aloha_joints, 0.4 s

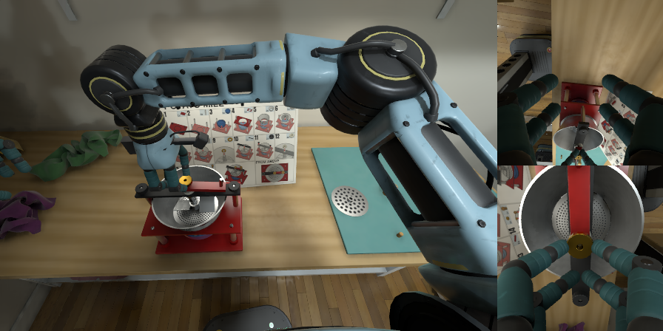R joints 111 -4 -96 79 -69 88 89, 404 103 1072, 2 -3 -100, -99 13 -2, 21, tips 19 -18 131, 19 19 131, -19 9 128, -19 -8 128. L joints 113 82 -90 102 -72 108 24, 406 393 1126, 0 -18 -98, 100 0 0, 45, tips 18 30 131, 19 -31 131, -19 -30 131, -19 30 131. Torso joints 714. Base. Camera 130 -10 1411, 64 -11 -76, -16 -99 0
[1.981, 1.435, -1.577, 1.772, -1.257, 1.879, 0.418, 0.40, 0.018, 0.030, 0.131, 0.019, -0.031, 0.131, -0.019, -0.030, 0.131, -0.019, 0.030, 0.131, 1.946, -0.067, -1.680, 1.380, -1.203, 1.538, 1.547, 0.19, 0.019, -0.018, 0.131, 0.019, 0.019, 0.131, -0.019, 0.009, 0.128, -0.019, -0.008, 0.128, 0.714, 0.000, 0.000, 0.000]

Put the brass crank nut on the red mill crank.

[1.980, 1.434, -1.578, 1.770, -1.257, 1.879, 0.417, 0.40, 0.019, 0.031, 0.131, 0.019, -0.031, 0.131, -0.019, -0.030, 0.131, -0.019, 0.031, 0.131, 1.938, -0.070, -1.686, 1.380, -1.209, 1.531, 1.547, 0.04, 0.019, -0.009, 0.127, 0.020, 0.003, 0.125, -0.019, 0.003, 0.125, -0.019, -0.002, 0.125, 0.714, 0.000, 0.000, 0.000]
